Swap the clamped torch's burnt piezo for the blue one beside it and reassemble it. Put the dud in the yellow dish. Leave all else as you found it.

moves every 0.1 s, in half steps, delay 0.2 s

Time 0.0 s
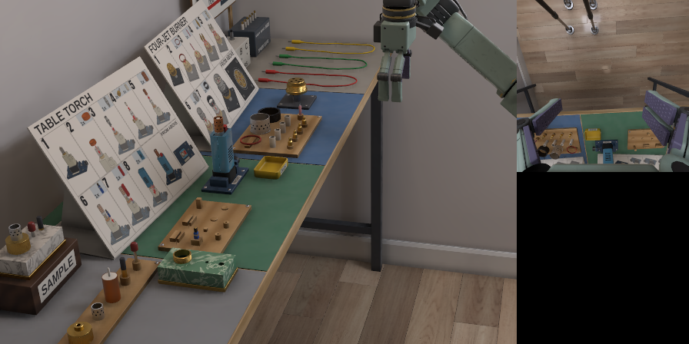C527 R561669649500600500462500407120e592651722

hold
R500494500
R500480500e500482500
R500464500e500464500
R500452500e500452500
R500452500e502454499
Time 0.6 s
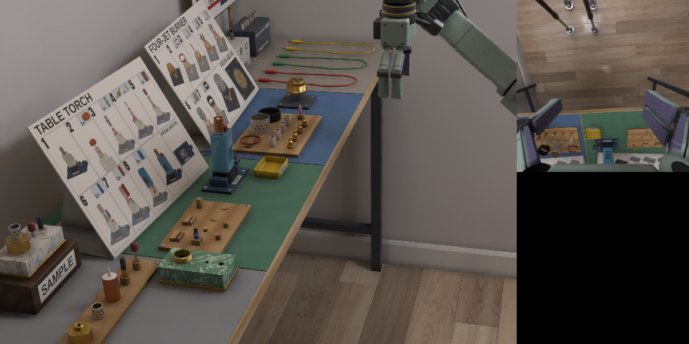C527 R561666649500600500462500407120e592650722

R500454500e500456497
R500464500e498462501
R500480500e498474504
hold
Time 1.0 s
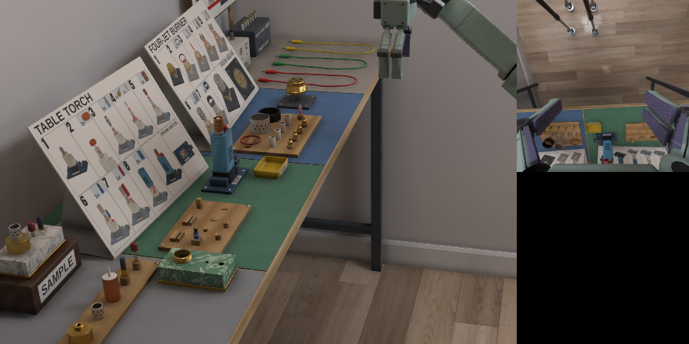C527 R561656649500600500462500407120e592638721

hold
hold
hold
hold
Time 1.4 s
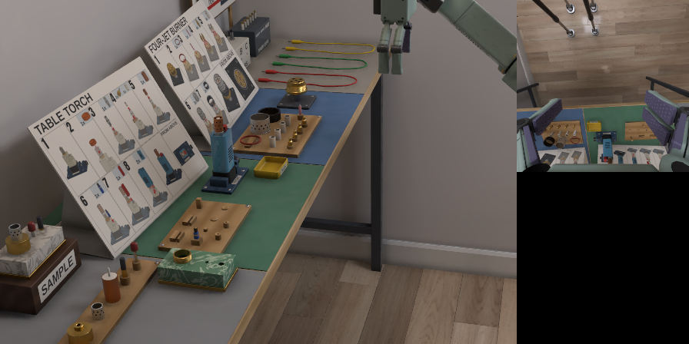C527 R561655649500600500462500407120e592637722

R500500500 B507500500
B520499500
B536499500
B549499499
B555498499
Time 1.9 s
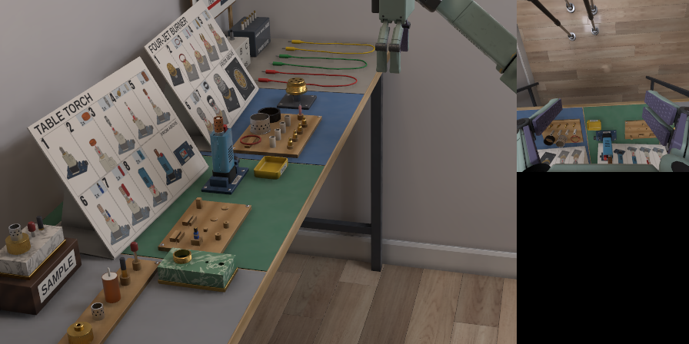C527 R559655650500600500462500407120e589637723

B554498499
B546499500
B532499500
B515499500
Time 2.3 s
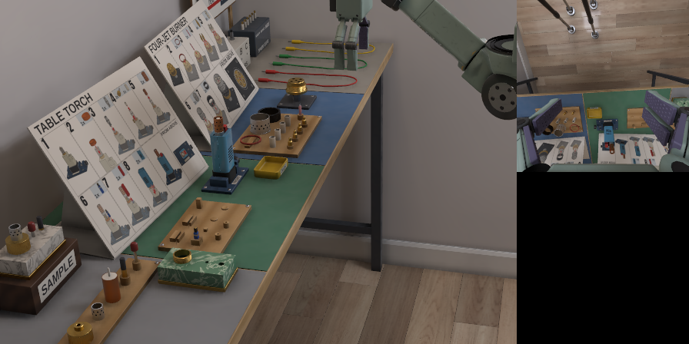C527 R538655659500600500462500407120e569637732

hold
hold
hold
hold
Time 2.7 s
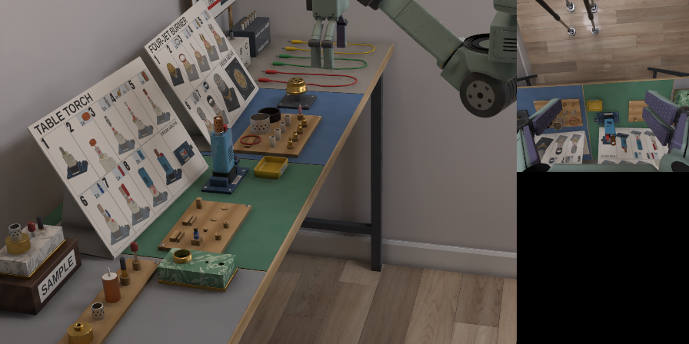C527 R530655663500600500462500407120e561637736

hold
hold
hold
R488500504500524500460
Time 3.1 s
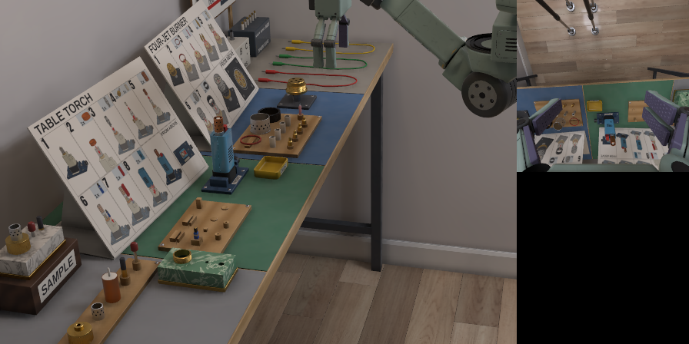C527 R531655663500600500462500407120e562637736

R475502506500550500460
R464504509500574500460e505492496
R457506510500588500460e494502495
R451508512500596500460e490504493
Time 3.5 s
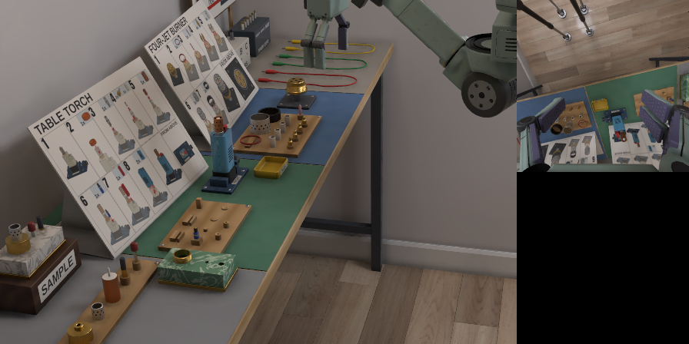C527 R528655664500600500442500419109e563635736

R453510510500596500460e492502493
R456512511501596502465e494504492
R454512512501596502500e494504492
R454512512500596503500e492504493
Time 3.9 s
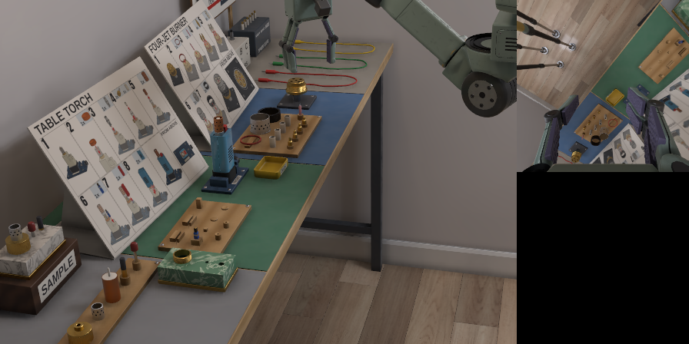C527 R517658666501600500401501484069e561636734

R454514512498598501500e492502493
R456516511500598500500e491502492
R454516509500596500500e492502489
R454518509501598502500e492504489
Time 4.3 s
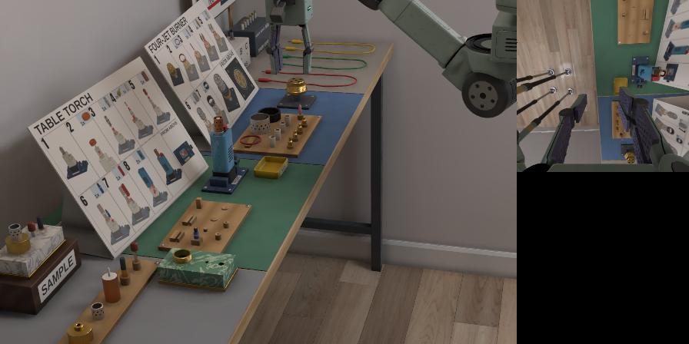C527 R508660669501600500410501544052e560637732

R456518511501598502500e492504489
R456518511501598502500e490504490
R456518511500596503500e490504490
R457518512500596503500e490504487
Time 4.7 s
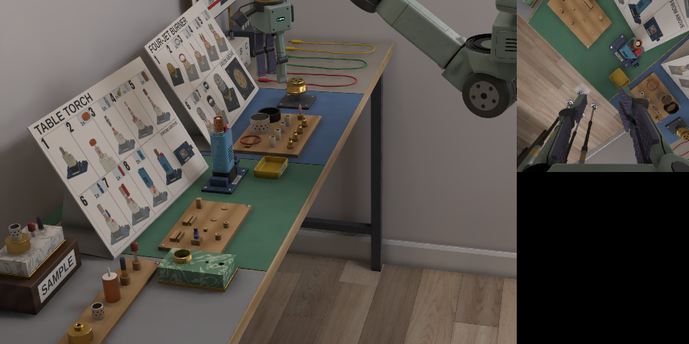C527 R497664671501600500470500595052e557637729

R457518512500598500500e480518487
R456520511500598500500e478518484
R454522509500598500500e485508484
R456522511501600502500e490500480
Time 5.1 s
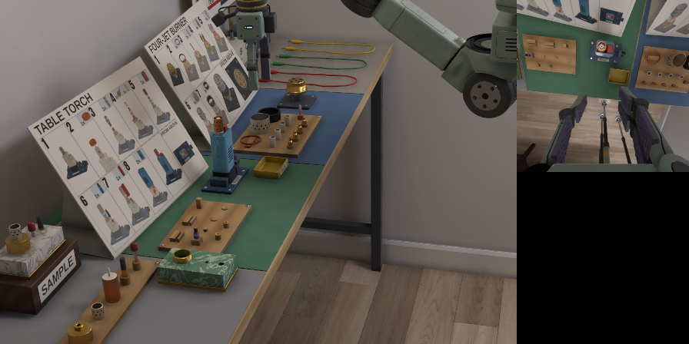C527 R489668673501600500530500595052e555639727

R457518510501598502500
R457520512501598502500e484512479
R457520510501596502500e478522481
R456524511501598502500
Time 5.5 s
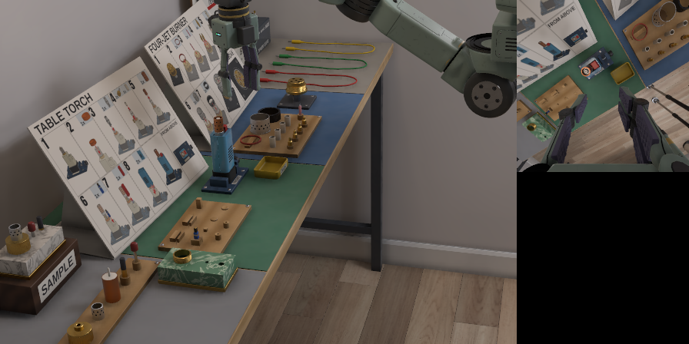C527 R480672675501600500585499552052e552640722

R457522510500596500500
R467518510498576501500
R475512506500556503500
R487504502501530502500
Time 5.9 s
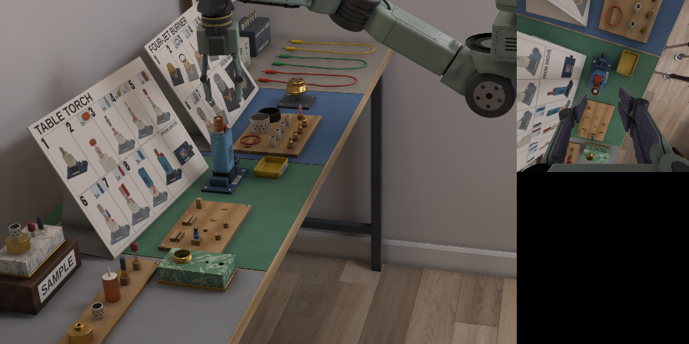C527 R471677678501600500599499486052e547644717

hold
R500500500
hold
hold
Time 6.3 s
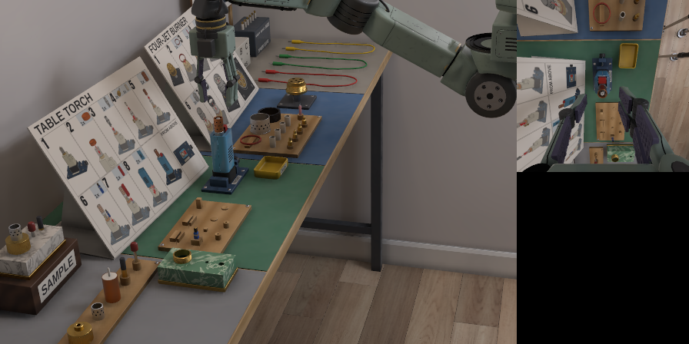C527 R469678678500600500595500467052e546645715

hold
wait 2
R501528502
R501558504500498500500
R499582506
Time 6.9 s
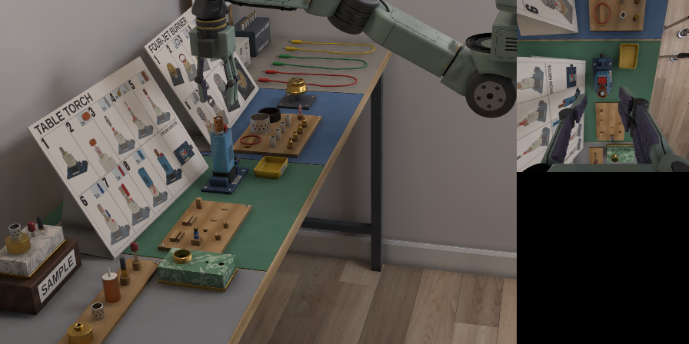C527 R469680678500600500595500468052e546645716

R500588503
R500584500
R500570503
R498550501
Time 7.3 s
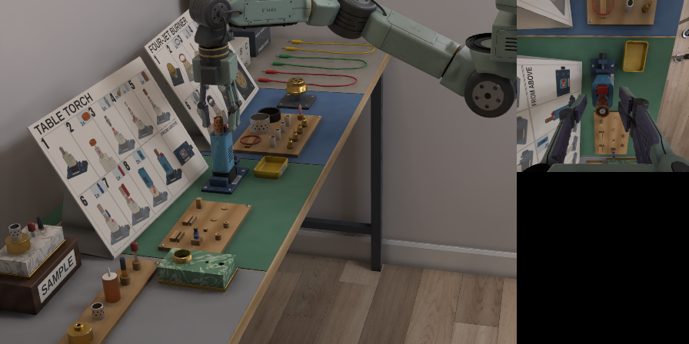C527 R469695679500600500595500468052e546650722

R500532500498498501472
R502516499
R501508502500500500500
hold
